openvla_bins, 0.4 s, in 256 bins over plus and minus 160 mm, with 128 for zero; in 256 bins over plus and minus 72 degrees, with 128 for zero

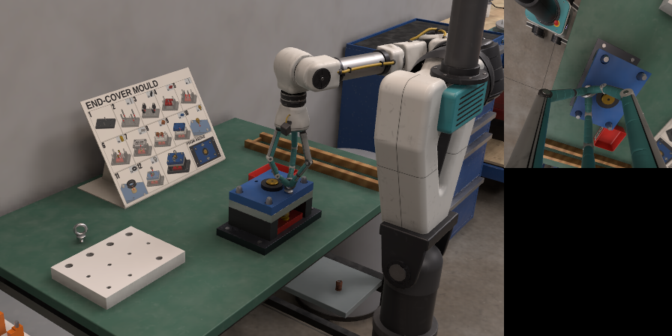R 91 35 1701, -2 91 42, -72 -30 62, 0, tips 0 -6 197, 6 -1 196, -4 3 196. Base. Camera 1735, 3 -91 -42

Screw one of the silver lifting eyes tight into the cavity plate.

128 129 129 126 199 160 9 128 129 127 127 127 127 128 128 128 128 128 128
